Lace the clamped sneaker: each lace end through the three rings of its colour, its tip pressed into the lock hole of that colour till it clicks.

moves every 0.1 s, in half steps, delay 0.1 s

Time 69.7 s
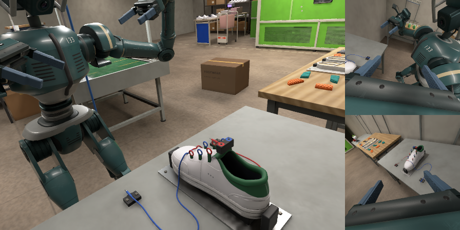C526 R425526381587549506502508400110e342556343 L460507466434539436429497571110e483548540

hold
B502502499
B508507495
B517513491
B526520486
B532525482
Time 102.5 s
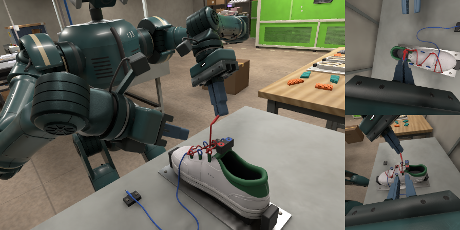C526 R497550342563557553570488429015e404555344 L520553361507582443445551566003e552522458

R481428484505502498500 L463444467472504526500
R488424492505500498500 L460446468472504526500
R496422498505500498500 L462446468472506526500
R501422503505502498500 L462444468472506526500
R503426504505502498500 L462442468471504528500
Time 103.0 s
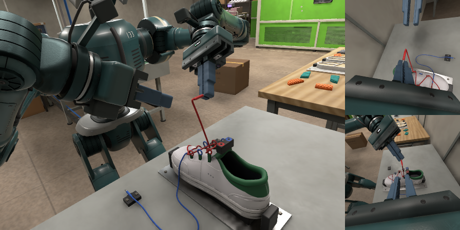C526 R492530339565553555569490428015e405546341 L511539353487564424435552555003e552526458

R505434504505502498503 L464442469472504526500
R509458509 L470452475476504522500
R514482513503500499500e518498504 L476462480481504517500
R516504512 L485478489486502511500
R518518513 L492490494
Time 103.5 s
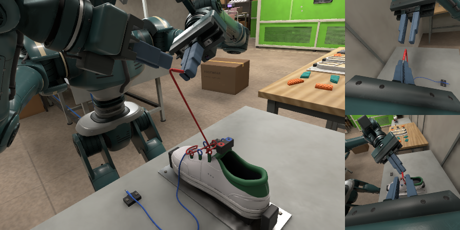C526 R494516341566550556568492427018e410539341 L503525346472541413426549546003e551531455

R515518511 L496496498
R509512509
hold
R502502501
hold
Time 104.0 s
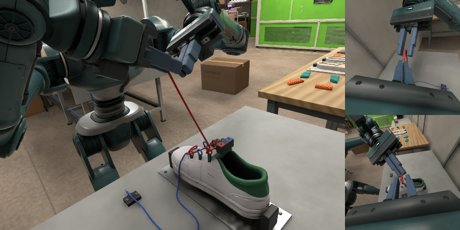C526 R497520343566550556568493427018e411541341 L502524345471537412425549545003e550531455

hold
R500500500500500500482
hold
hold
hold
hold
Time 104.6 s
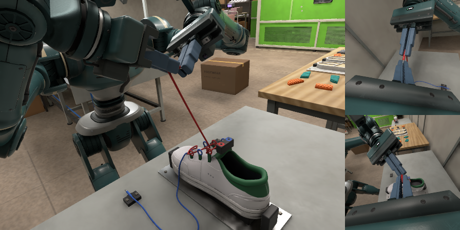C526 R497520343566550556568493427005e412541341 L502524345471538412425549545003e550531455

hold
hold
hold
L499500502500500500514
hold
hold
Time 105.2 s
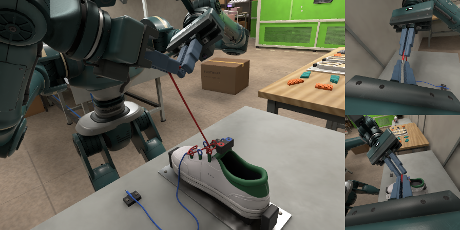C526 R497520343566550556568493427004e412541341 L502524345471538412425549545013e550531455

hold
R500502500 L503500504
R500504500499500502500 L508502511
R504512500495502506500 L518506527503498504500
R511522501489504513500 L530516543505492509500
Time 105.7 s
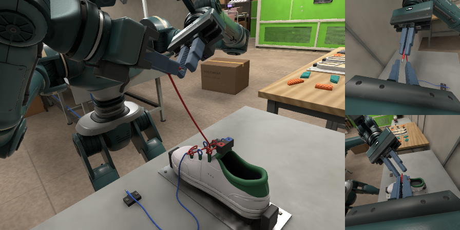C526 R497520343566551556568493427004e411541341 L503524347471538412425548545017e551532456

R516534503485506522500 L539530557507486512500
R519544502482508529500 L549544565512480517500
R519548502479508530500 L549554568515478520500
R520550501478508532500 L546562566516476523500
R520550501478508532500 L537572558516474523500
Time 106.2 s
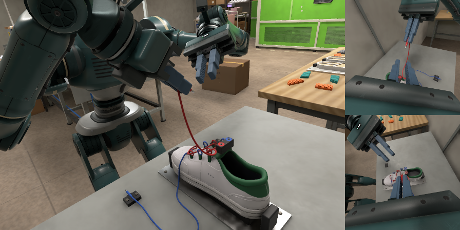C526 R502531343555572543565496424004e415537342 L514535363480542412413533536017e556537472

R520550501480508533500 L527584546517474524500
R519548502478508532500 L518594537517474524500e499532544
R521546503478508532500 L511600532516474523500e496532536
R523540509479508530500 L507592528515476520500e493536528
R524534514479508530500e542464518 L504580524514480518500
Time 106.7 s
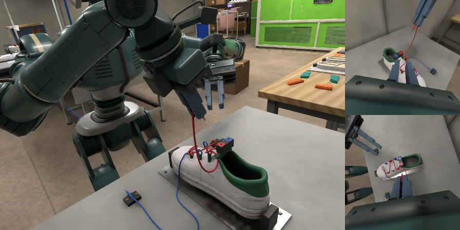C526 R507544344533591524559499420004e424532344 L520558374490552415402509517017e557545486

R524528518478508532500e546452524 L503556517509486513500
R525524521478510532500e552450531 L502532510505492507500
R526524524479508530500e557456538 L501512503
R525524523483508527500e562464543
R522526519485506522500e552478540
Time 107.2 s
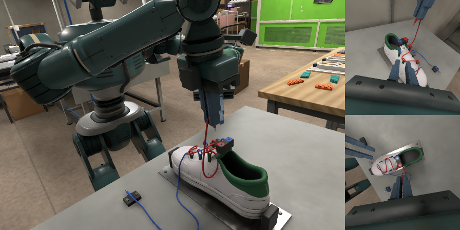C526 R514551349507600504553500415004e437521352 L520568377494556417400500508017e555551490

R517528515489504515500 L500500500
R511528510494502508500
R506524505
R504516502
hold
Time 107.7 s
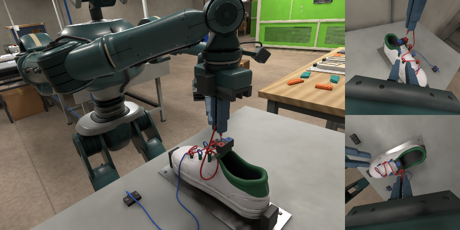C526 R518558352496600497551499414004e446519358 L520568377494556417400500508017e555551490

R500502500
hold
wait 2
R500502500499500502500
R500504500
R499506502498500504500
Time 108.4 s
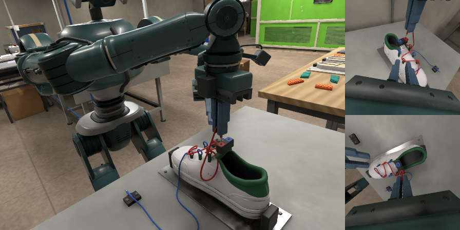C526 R518559352496600497551499414004e446520358 L520568377494556417400500508017e555551490

R499510502498500504500
R501512503498500504500
R502514501
R500516500
R498518499
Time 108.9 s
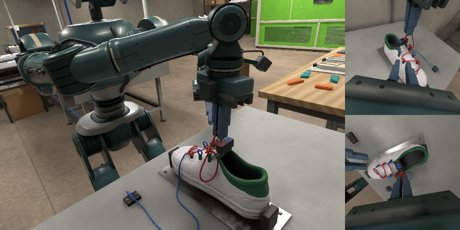C526 R518561353494600496551499414004e447521359 L520568377494556417400500508017e555551490

R500520500
R500522500
hold
R498514499
hold
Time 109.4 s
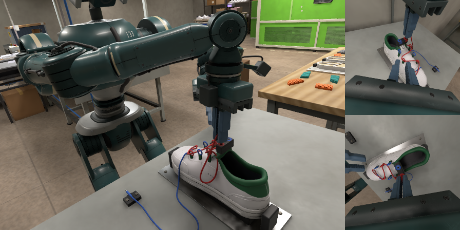C526 R518563353494600495551499414004e447522359 L520568377494556417400500508017e555551490

hold
hold
R498504499
R498500499502500501514
R498498499
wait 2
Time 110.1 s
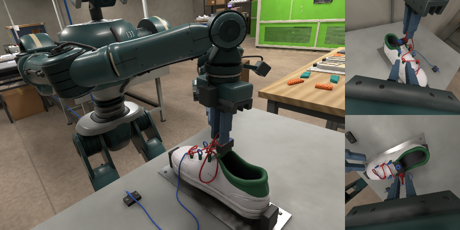C526 R517563353494600496551500414018e447522359 L520568377494556417400500508017e555551490

R502498501
R500490500 L499500502500502500500
R496480498 L501500503501508498500
R487468494500502500500 L504500506504514495500
R478460490499508497504e479474483 L505500509506518492500
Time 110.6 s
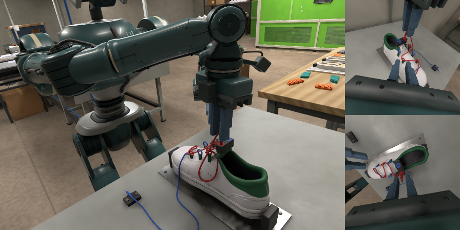C526 R517560352494600496551500414018e447521359 L520568378491557418401501512017e556551490

R460464481498516495500e452468466 L504498511506520492500
R441476476499524493500e426476451 L502498510506522492500
R426492478501532489500 L505500509507524490500
R420502486500536487500 L505498509507524490500
R418512500499536488500 L506500512507522490500
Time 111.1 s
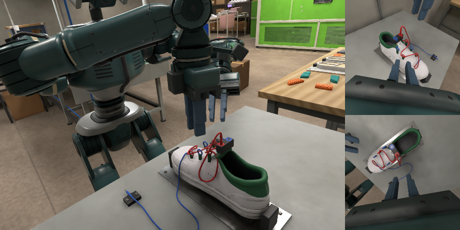C526 R503554347500600495532496405022e432515349 L522568380480563425405508531017e557546492

R416514513499536488500 L503500512505522489500
R417520520499536488500 L505500513506524492500
R417524520499536488500 L506498512506524492500
R423532523499536488500 L506498510507524490500
R429540528500536487500 L504500511505524489500
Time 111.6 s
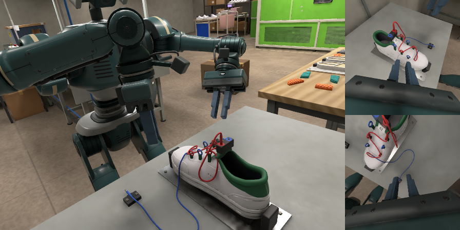C526 R481559351510599492498492400022e406520340 L523568383470569433415513551017e558543492

R437550530500538487500 L506500512507522490500
R443558530499538488500 L506498512507522490500
R447564532501536489500 L506498512507522490500
R448566535499536488500 L506500510506522492500
R449564533499536488500 L505500509503518493500
